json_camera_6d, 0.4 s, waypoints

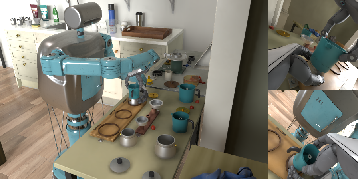R 1 -14 1443, 2 90 44, -90 -17 40, 62, tips 15 10 124, 24 87 126, 6 86 125. L 5 59 1481, -60 61 -51, -77 -27 59, 56, tips 15 -11 125, 24 -79 126, 7 -84 125. Base. Camera 740, -2 -90 -44
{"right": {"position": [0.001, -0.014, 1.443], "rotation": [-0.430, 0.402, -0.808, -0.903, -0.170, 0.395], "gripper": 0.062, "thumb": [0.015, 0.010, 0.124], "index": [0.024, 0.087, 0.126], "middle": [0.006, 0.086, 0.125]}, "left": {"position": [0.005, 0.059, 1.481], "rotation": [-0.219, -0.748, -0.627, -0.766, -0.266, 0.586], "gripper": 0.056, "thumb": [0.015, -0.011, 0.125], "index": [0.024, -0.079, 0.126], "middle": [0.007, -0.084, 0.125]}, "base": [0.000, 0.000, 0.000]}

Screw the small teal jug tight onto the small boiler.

{"right": {"position": [0.001, -0.014, 1.442], "rotation": [-0.816, 0.268, -0.513, -0.578, -0.341, 0.741], "gripper": 0.047, "thumb": [0.019, 0.051, 0.114], "index": [0.023, 0.065, 0.124], "middle": [0.006, 0.066, 0.121]}, "left": {"position": [0.005, 0.059, 1.481], "rotation": [-0.220, -0.748, -0.627, -0.765, -0.266, 0.586], "gripper": 0.042, "thumb": [0.017, -0.053, 0.113], "index": [0.022, -0.057, 0.121], "middle": [0.005, -0.062, 0.120]}, "base": [0.000, 0.000, 0.000]}
